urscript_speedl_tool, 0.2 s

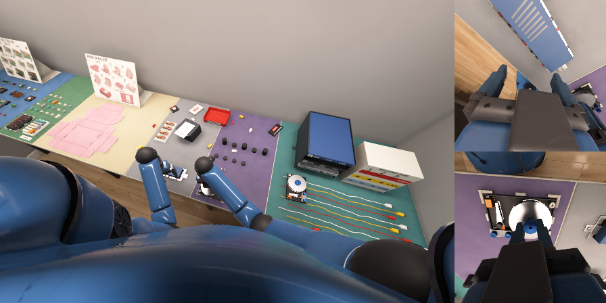R -95 773 274, 0 100 0, -100 0 6, 29. L -323 749 305, 0 100 0, 94 0 35, 94. Base. Camera 821, 0 85 53, 100 0 0

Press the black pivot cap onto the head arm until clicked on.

speedl(in_tool([-0.001, 0.001, 0.012, 0.00, 0.00, 0.00]), a=5) # right
rq_move(201) # right
speedl(in_tool([0.000, 0.000, 0.000, 0.00, 0.00, 0.00]), a=5) # left
rq_move(0) # left
set_base([0.000, 0.000, 0.00])
